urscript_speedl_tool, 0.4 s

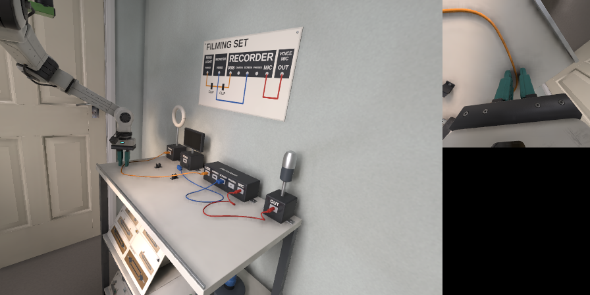R -423 371 935, 0 100 0, -99 0 -14, 18. Base. Camera 383, 3 25 97, 99 -12 0

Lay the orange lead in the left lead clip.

speedl(in_tool([0.000, 0.000, 0.000, 0.00, 0.00, 0.00]), a=5)
rq_move(226)
set_base([0.000, 0.000, 0.000])
